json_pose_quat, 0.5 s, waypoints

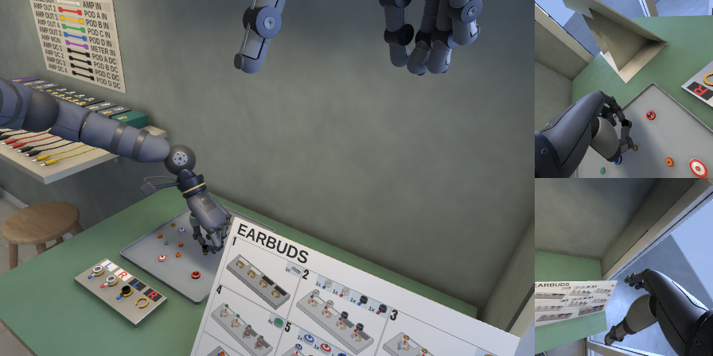R 480 -100 582, 0 0 -100, 100 0 0, 96, tips 15 -12 123, 21 106 124, 4 106 125, -13 107 122, -28 104 102. L 480 334 54, 0 1 -100, -47 88 0, 5, tips 18 -32 107, 19 -60 108, 7 -44 68, -10 -41 61, -22 -40 56. Base. Camera 350 -301 618, 35 80 -49, 93 -37 6
{"right": {"position": [0.480, -0.100, 0.582], "rotation": [0.000, -0.707, -0.707, 0.000], "gripper": 0.096, "thumb": [0.015, -0.012, 0.123], "index": [0.021, 0.106, 0.124], "middle": [0.004, 0.106, 0.125], "ring": [-0.013, 0.107, 0.122], "little": [-0.028, 0.104, 0.102]}, "left": {"position": [0.480, 0.334, 0.054], "rotation": [0.002, -0.244, 0.970, 0.003], "gripper": 0.005, "thumb": [0.018, -0.032, 0.107], "index": [0.019, -0.060, 0.108], "middle": [0.007, -0.044, 0.068], "ring": [-0.010, -0.041, 0.061], "little": [-0.022, -0.040, 0.056]}, "base": [0.000, 0.000, 0.000]}

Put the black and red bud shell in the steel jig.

{"right": {"position": [0.480, -0.100, 0.581]}, "left": {"position": [0.437, 0.308, 0.054], "rotation": [0.001, 0.078, 0.997, 0.000], "gripper": 0.003, "thumb": [0.018, -0.034, 0.106], "index": [0.019, -0.057, 0.106], "little": [-0.021, -0.040, 0.055]}, "base": [0.000, 0.000, -0.001]}
